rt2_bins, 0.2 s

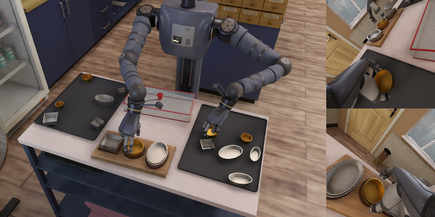R 752 -23 77, 0 0 -100, 100 1 0, 89, tips 15 -5 124, 24 99 125, 6 98 125, -10 40 61, -22 40 55. L 523 274 35, 0 1 -100, -87 50 0, 66, tips 15 -5 124, 24 -86 126, 6 -87 125, -10 -40 66, -21 -39 60. Base. Camera 1499 353 1039, -70 -23 -68, -33 94 2

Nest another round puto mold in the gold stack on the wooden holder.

0 128 128 140 128 128 128 19 128 128 128 128 128 128 128 128 128 128 128 128 128 128 128 128 128 144 128 128 128 125 129 122 128 128 130 128 128 131 128 128 128 127 128 128 127 128 128 128
